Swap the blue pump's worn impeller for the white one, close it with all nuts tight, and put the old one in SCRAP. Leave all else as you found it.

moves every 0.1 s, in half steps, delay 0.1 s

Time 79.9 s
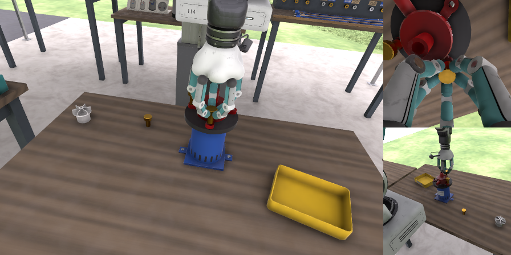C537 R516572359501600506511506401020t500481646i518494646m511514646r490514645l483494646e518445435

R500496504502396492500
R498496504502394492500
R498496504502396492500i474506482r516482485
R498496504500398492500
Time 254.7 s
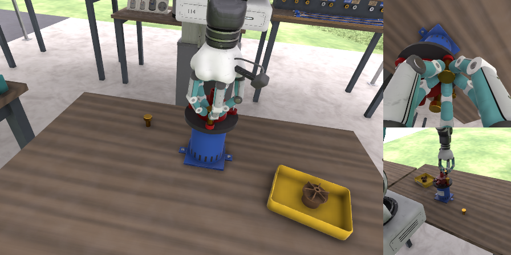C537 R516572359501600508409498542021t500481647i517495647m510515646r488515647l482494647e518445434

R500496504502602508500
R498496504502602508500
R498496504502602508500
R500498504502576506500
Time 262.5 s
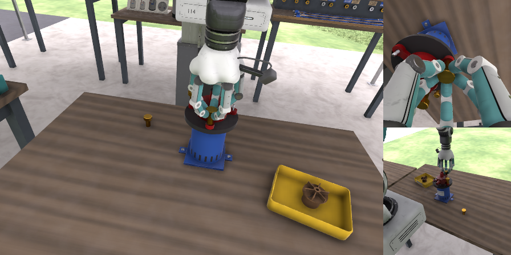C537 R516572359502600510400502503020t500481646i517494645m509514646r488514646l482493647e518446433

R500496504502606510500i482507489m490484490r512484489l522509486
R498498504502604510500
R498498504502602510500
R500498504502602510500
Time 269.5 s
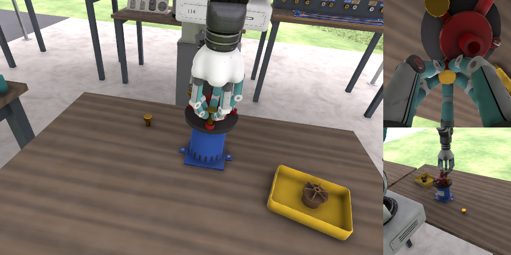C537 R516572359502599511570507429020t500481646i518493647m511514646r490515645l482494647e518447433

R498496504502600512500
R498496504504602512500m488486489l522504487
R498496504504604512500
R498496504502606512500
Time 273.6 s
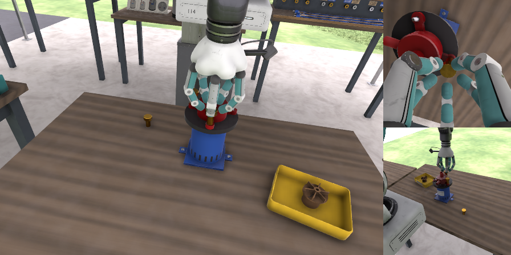C537 R516569359502599512437510423032t500476646i522493646m514519646r486520647l477493647e518445434

R500498502498394488500
R500498504498396488500
R498498504498396488500
R498500502498400488500
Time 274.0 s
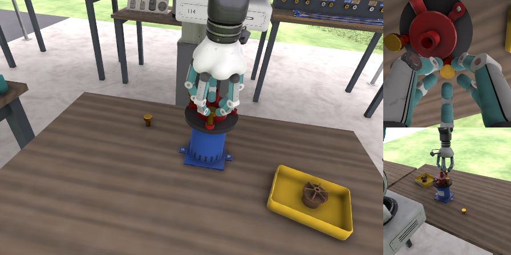C537 R516569359501599512512512401032t500476646i522493646m514519646r486520647l477493647e518446434

R498508502500428490500
R498518502500460494500
R498516502500482498500
R498510504
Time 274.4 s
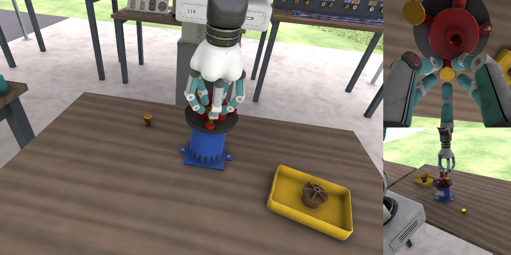C537 R516571359502599512563508423032t500476646i522493646m514519646r486520647l477493647e518447433

hold
R498500502
hold
hold
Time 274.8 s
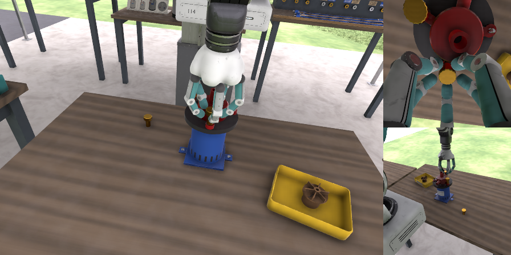C537 R516572359501599512564508424032t500476646i522493646m514519646r486520647l477493647e518447432

Rt500501500i499500500m499499500r501498500l502501500
R498498504500502500500t500504500i496501500m498496500r503496500l505502500
R498498504500504500500r503496500l505502500
R498498502498506500500t500504500i495501500m497496500r503496500l506502500
R498498502500514502500t500504500i495501500m500499500r501499499l504501499
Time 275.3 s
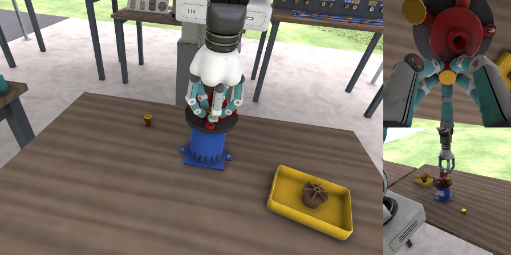C537 R516572359502599512562508422025t500480647i519494647m512517647r488516647l481494647e518447433

R498498502500526504500t500501500i498501499m499498499r502498499
R500498502500556506500t500505497i491504495m493492495r506491495l511503494
R500498502500588510500t500511494i484506490m488485490r510484490l518505490
R498498502502602512500t500514492i480508487m486483487r513481487l522506486
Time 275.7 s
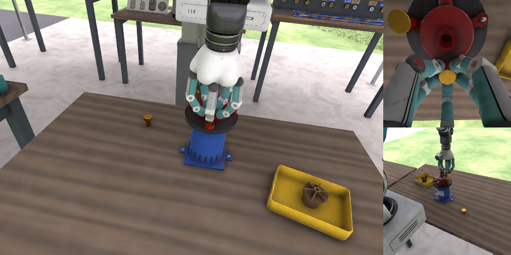C537 R516572359502599512524511404022t500481646i518493646m512515646r489515647l482495647e518447433

R498496502502604512500
R498496502500606512500r512483488
R498496502501606514500m488485489
R498496502503606514500l522506486
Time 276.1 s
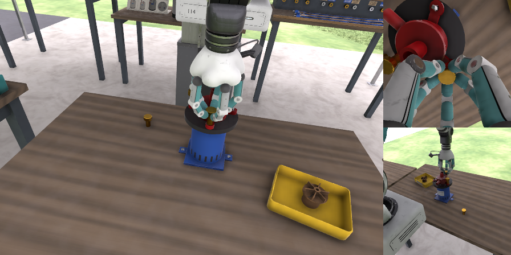C537 R516573359502599512448511415021t500482646i517493646m511515646r489515646l482495647e518447433

R498496502502606512500i482509489r511483488
R498496502502606512500
R498496502503606514500
R498496504503604514500
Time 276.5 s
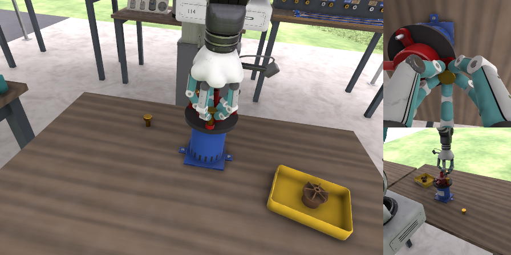C537 R516573359502599512402505479021t500482646i516494645m511515646r489515647l482495647e518447432

R498496504503604514500
R498496504503606514500i483509490r511482487l523504485
R498496504502606512500
R498496504502606512500
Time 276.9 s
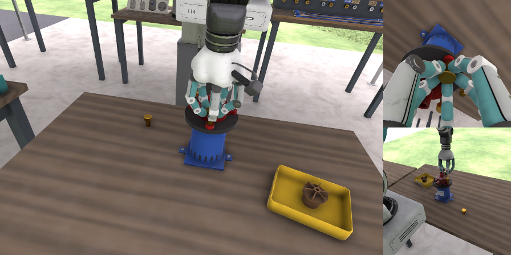C537 R516573359502599511411497546021t500482645i516494645m511515646r489515647l482495647e518447433

R498496504505606514500
R498496504505606514500i484511490m486485489r510480487l523503486
R496496504502600512500
R496496504502564508500i486516490m482488488r504477487l523499487
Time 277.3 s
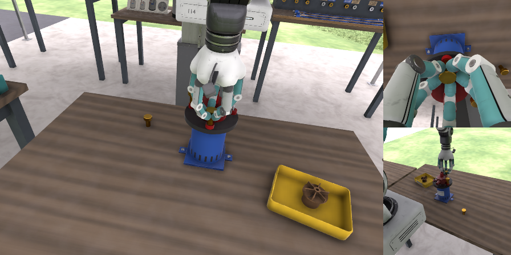C537 R516573359502599511470490595021t500482645i514490645m515512646r494518647l482498646e518447433

R498496504i488519490m481491489r503475486l524496487
Ri489520490m480492489r502474486l525493487
Ri489520490m479493489r501474486l525492487
Rt500509495i489511493m487491492r504480490l520498490
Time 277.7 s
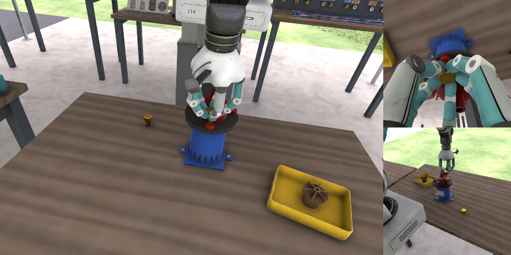C537 R516573359502599511488489599020t500482645i516493645m514511646r493518647l481498646e518447433

R500494504t500503498i496503498m495498498r501493497l507499497
R500490504t500500499i499497500m501500500r501501500l500501500
R498480502t500500499r500501500l500501500
R498468502i499499499m501501500r500501500l500501500
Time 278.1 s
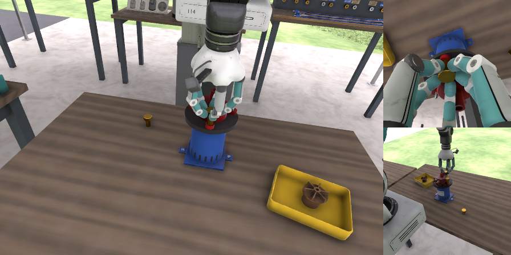C537 R516571359502599512488489599024t500480646i517490646m515512646r493519647l480499647e518446433

R498460504t500500499i499499499r499501500l500500499
R494456508t500496501i504500500m501505500r496503500l496497499
R481454521t500493502i508500501m501508501r493504500l494495500
R463458535500496498500i508501501r493502500l495494500
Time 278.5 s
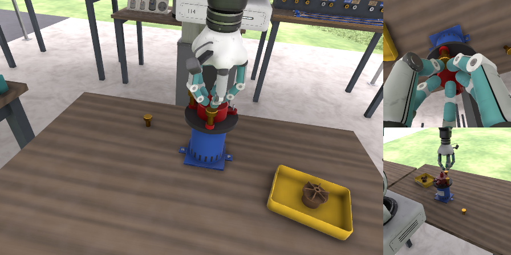C537 R515562361502599512489488599029t500477646i519490646m516516646r490521647l478497646e517442438

R444474554498478496500m500505501r495501500
R432490567498456496500m500503500r497500500
R433498569498434494500t500499500
R438498562496418492500i501501501
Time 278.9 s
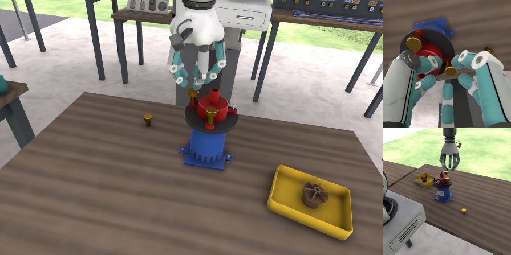C537 R502559374502599510459491591036t500474647i524491646m516521647r485522647l475493646e513435448

R440498560496412492500i501501500l500499500
R442498560496412492500
R442500560496412494500
R442506560496412494500
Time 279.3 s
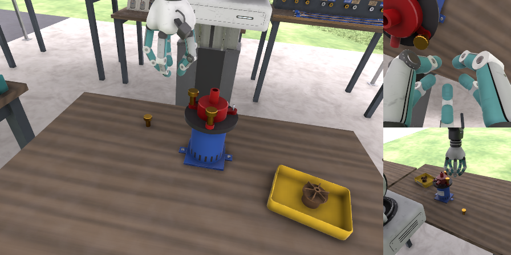C537 R491559385502600508415497553037t500473647i525492646m516521647r485522647l475492646e510431455

R444510558496412494500
R448522552496414496500
R452538548496414496500
R458552544498412496500
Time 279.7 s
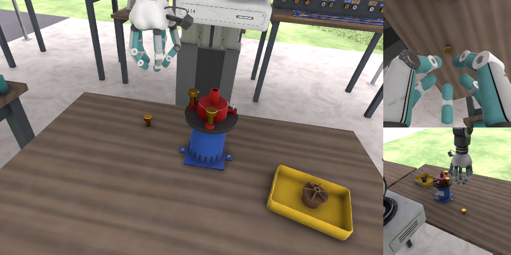C537 R479563397501600505400502491037t500473647i525492646m516521647r485522647l475492646e506429461

R469566533496408498500
R481578521496406498500
R490584512496404498500
R496584506494402500500
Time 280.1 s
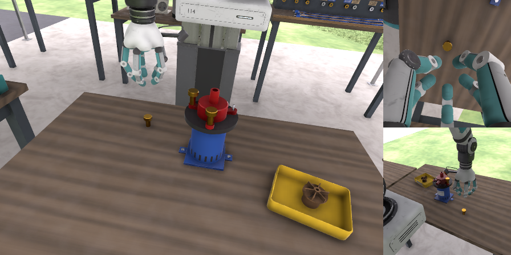C537 R473581403501600503436503423037t500473647i525492646m516521647r485522647l475492646e499435453

R498580504494414500500
R500574504496432500500
R500560502498456500500
R500546502
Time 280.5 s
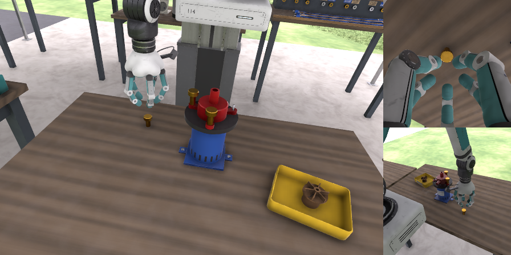C537 R473596403500600500480500402037t500473647i525492646m516521647r485522647l475492646e494441445

R500528502
R500510502
R500500502
hold
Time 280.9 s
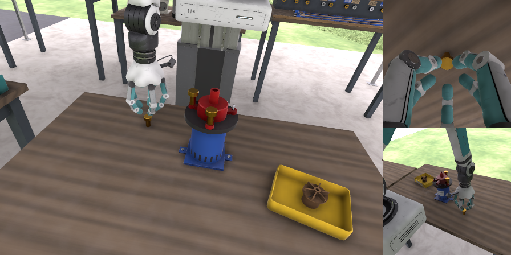C537 R473601403500600500484500401037t500473647i525492646m516521647r485522647l475492646e492446441

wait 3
R502498500
hold
hold
R498500502
R500510504
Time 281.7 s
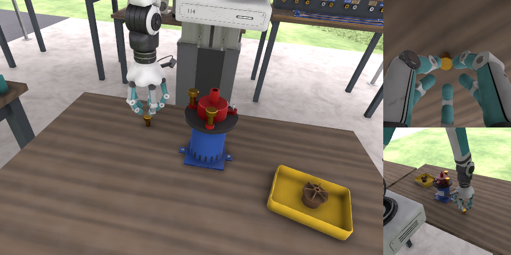C537 R473601403500600500484500401037t500473647i525492646m516521647r485522647l475492646e492446441

R500522504500498500500
R500530504
R500530504
R500526504
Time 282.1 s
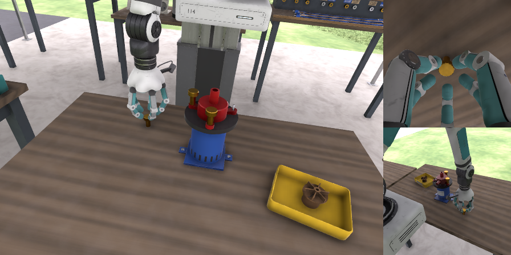C537 R473607403500600500485500401037t500473647i525492646m516521647r485522647l475492646e490450437

R500520502
R500510502
hold
hold
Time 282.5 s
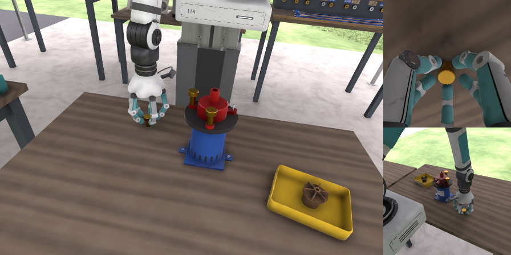C537 R473610403500600500485500401037t500473647i525492646m516521647r485522647l475492646e489452435

Rt500502500i499500500m498499500r501498500l501500500
Rt500505500i496501500m496496500r503495500l504501500
Rt500505500
Rt500505500i496502500m497495500r503495500l504502500
Rt500505500i496502500m497495500r503495500l504502500
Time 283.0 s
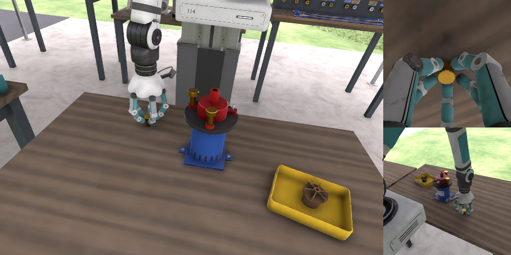C537 R473610403500600500485500401028t500478647i522493646m513518647r487518647l478493646e489452435

Rt500505500i496502500m497495500r503495500l504502500
Rt500500499i495501500m496495499r500499499l504501500
Rt500500499i495501500m499499499r500500499l499500500
Rt500506497i495501497m496494496r505493496l505502497
